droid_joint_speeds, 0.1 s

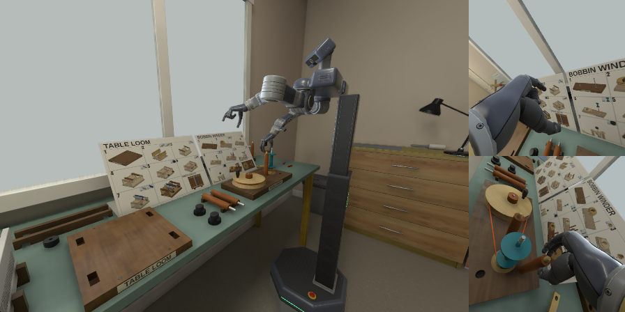R joints 36 84 -116 113 48 -37 42, 384 -9 191, -1 2 -100, 56 83 2, 33, tips 15 22 124, 24 70 125, 7 70 125, -10 40 59, -22 40 53. L joints 82 96 -83 131 39 -80 90, 462 340 412, 39 13 -91, -76 -51 -40, 57, tips 15 2 124, 15 -96 125, 6 -44 74, -10 -40 66, -22 -39 60. Torso joints 821. Base. Camera -215 1183 438, 60 -77 -21, -79 -61 0

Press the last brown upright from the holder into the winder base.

[0.00, 0.00, 0.00, 0.00, 0.00, 0.00, 0.00, 0.65, -0.004, 0.019, 0.000, 0.000, 0.000, 0.000, 0.000, 0.000, 0.000, 0.000, 0.000, 0.000, 0.003, 0.001, 0.035, 0.00, 0.00, 0.00, 0.00, 0.00, 0.00, 0.00, 0.41, 0.000, 0.000, 0.000, 0.000, 0.000, 0.000, 0.000, 0.000, 0.000, 0.000, 0.000, 0.000, 0.000, 0.000, 0.000, 0.000, 0.000, 0.000, 0.00]
